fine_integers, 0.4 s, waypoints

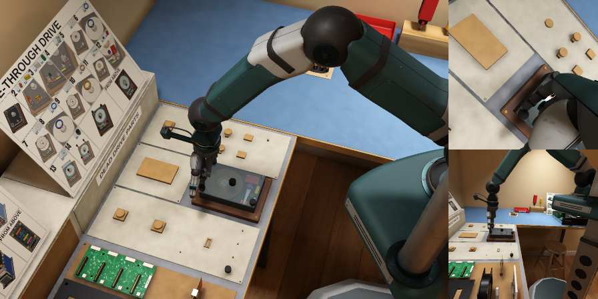R 363 445 85, -50 34 -80, 66 -45 -60, 49, tips 15 3 125, 16 91 125, 6 44 74. Base. Camera -340 606 1145, 59 -19 -79, -31 -95 0
36310,44508,8517,-22473,-11852,3928,4944,1491,291,12454,1592,9102,12515,646,4369,7381,0,0,0

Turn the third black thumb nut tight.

37779,45384,8510,-24994,-228,45,3486,1489,301,12455,1471,8202,12607,648,4352,7355,2,0,4
